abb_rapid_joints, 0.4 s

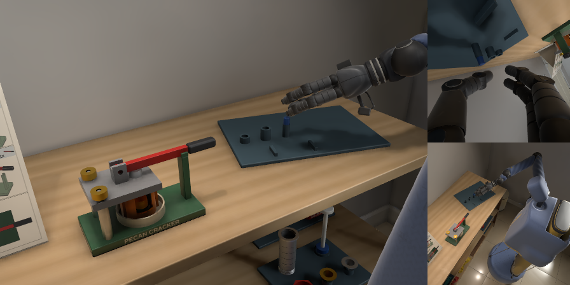R joints 101 71 -112 142 -16 -19 30, 634 -113 108, 56 70 -44, -56 72 42, 23, tips 0 -23 177, 15 22 178, -15 22 178. Torso joints 570. Camera -74 464 481, 79 -40 -46, -47 -88 -4
MoveAbsJ [101.4,71.1,-111.6,142.0,-16.4,-19.5,30.2], vmax, fine, tool0;
g_MoveTo 22.7;
Set_thumb [0.0,-23.3,176.7];
Set_index [15.2,21.9,177.9];
Set_middle [-15.2,21.7,178.4];
Set_torso [570.1];

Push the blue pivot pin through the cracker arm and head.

MoveAbsJ [93.1,75.0,-114.5,141.6,-1.4,-23.5,19.3], vmax, fine, tool0;
g_MoveTo 22.5;
Set_thumb [0.0,-23.5,176.7];
Set_index [15.2,21.3,177.7];
Set_middle [-15.2,21.9,178.4];
Set_torso [571.2];
